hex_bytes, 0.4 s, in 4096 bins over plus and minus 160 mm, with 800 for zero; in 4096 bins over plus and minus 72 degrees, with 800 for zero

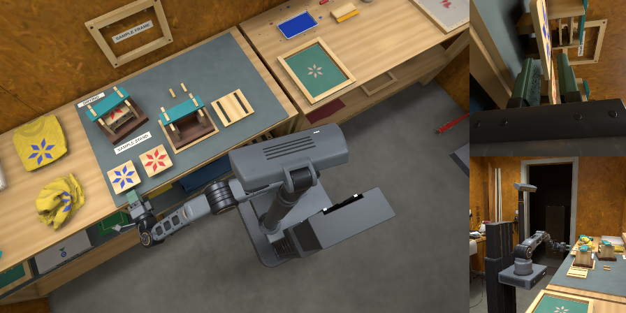R -445 1114 243, -51 3 86, -6 -100 0, 24. Base. Camera 1168, -3 94 34, 100 3 0

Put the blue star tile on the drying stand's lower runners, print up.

83A7DA8077E17D2838BDE800800800
